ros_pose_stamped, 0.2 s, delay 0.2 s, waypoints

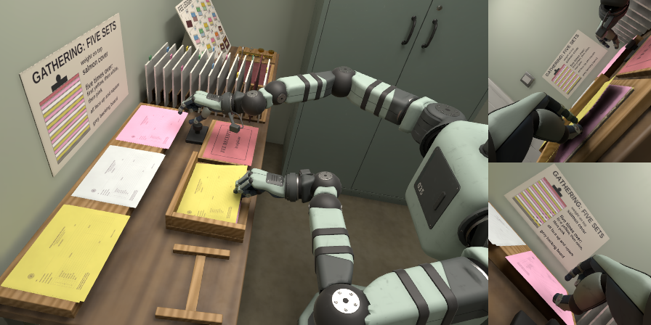R 744 -227 81, 64 1 -76, 76 0 64, 16, tips 13 19 104, 13 59 105, 5 37 62, -8 34 56. L 545 9 47, 64 0 -77, -77 -1 -64, 0, tips 13 -30 105, 14 -47 106, 5 -36 62, -8 -33 55. Base. Camera 513 591 610, 4 -78 -63, -98 -15 11
right_pose: {position: {x: 0.7437, y: -0.2271, z: 0.0815}, orientation: {x: 0.662, y: 0.666, z: 0.245, w: 0.240}}
right_gripper: {position: 0.0164}
right_thumb: {thumb_x: 0.0125, thumb_y: 0.0191, thumb_z: 0.1043}
right_index: {index_x: 0.0128, index_y: 0.0595, index_z: 0.1052}
right_middle: {middle_x: 0.0054, middle_y: 0.0367, middle_z: 0.0624}
right_ring: {ring_x: -0.0080, ring_y: 0.0341, ring_z: 0.0558}
left_pose: {position: {x: 0.5452, y: 0.0090, z: 0.0468}, orientation: {x: -0.669, y: 0.662, z: -0.241, w: 0.237}}
left_gripper: {position: 0.0000}
left_thumb: {thumb_x: 0.0127, thumb_y: -0.0303, thumb_z: 0.1049}
left_index: {index_x: 0.0137, index_y: -0.0465, index_z: 0.1059}
left_middle: {middle_x: 0.0054, middle_y: -0.0364, middle_z: 0.0620}
left_ring: {ring_x: -0.0084, ring_y: -0.0335, ring_z: 0.0547}
base: {forward: 0.0000, left: 0.0000, turn_left: 0.000}

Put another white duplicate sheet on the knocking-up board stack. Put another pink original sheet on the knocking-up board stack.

right_pose: {position: {x: 0.7429, y: -0.2271, z: 0.0819}, orientation: {x: 0.662, y: 0.666, z: 0.245, w: 0.240}}
right_thumb: {thumb_x: 0.0127, thumb_y: 0.0189, thumb_z: 0.1043}
right_index: {index_x: 0.0127, index_y: 0.0598, index_z: 0.1052}
right_middle: {middle_x: 0.0053, middle_y: 0.0366, middle_z: 0.0625}
right_ring: {ring_x: -0.0080, ring_y: 0.0341, ring_z: 0.0554}
left_pose: {position: {x: 0.5327, y: 0.0088, z: 0.0582}, orientation: {x: -0.668, y: 0.663, z: -0.240, w: 0.238}}
left_gripper: {position: 0.0091}
left_thumb: {thumb_x: 0.0128, thumb_y: -0.0233, thumb_z: 0.1047}
left_index: {index_x: 0.0126, index_y: -0.0563, index_z: 0.1052}
left_middle: {middle_x: 0.0054, middle_y: -0.0365, middle_z: 0.0622}
left_ring: {ring_x: -0.0083, ring_y: -0.0336, ring_z: 0.0555}
base: {forward: -0.0004, left: -0.0004, turn_left: 0.000}
